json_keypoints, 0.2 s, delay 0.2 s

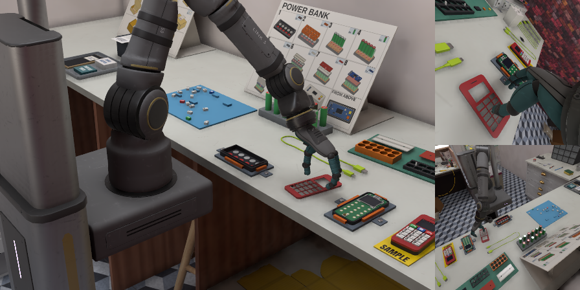R 370 -215 40, 2 6 -100, 8 -100 -6, 51, tips 13 7 104, 18 72 105, 3 71 105. Base. Camera -480 -923 640, 56 70 -44, 78 -63 0
{"arm": {"points": [368.1, -221.8, 159.6, 367.5, -179.4, 41.8, 373.0, -250.5, 37.8], "thumb": [13.1, 7.4, 104.3], "index": [17.8, 71.5, 105.2], "middle": [3.4, 71.4, 105.4]}, "base": [0.0, 0.0, 0.000]}

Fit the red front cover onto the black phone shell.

{"arm": {"points": [377.8, -192.1, 157.1, 384.0, -159.4, 36.4, 371.4, -229.5, 37.8], "thumb": [13.1, 7.0, 104.5], "index": [17.9, 72.0, 105.3], "middle": [3.4, 71.2, 105.4]}}
